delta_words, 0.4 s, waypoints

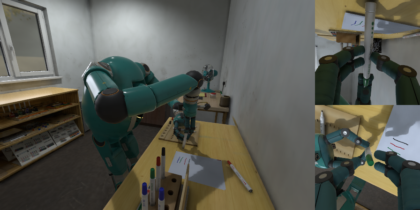R 139 282 597, 3 95 31, 2 31 -95, 22, tips 0 -20 145, 12 19 146, -12 19 146. L 139 349 629, 2 35 -94, 100 0 2, 7, tips 0 13 145, 12 -12 146, -12 -12 146. Base. Camera 428, 0 28 96, 100 -1 0

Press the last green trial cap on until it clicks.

R right 2 down 40 away 12 tipaway 2 tipleft 1 open 6t500497500i500503500m500503500 L down 1 tipaway 0 close 7t500478489i500520491m500520491
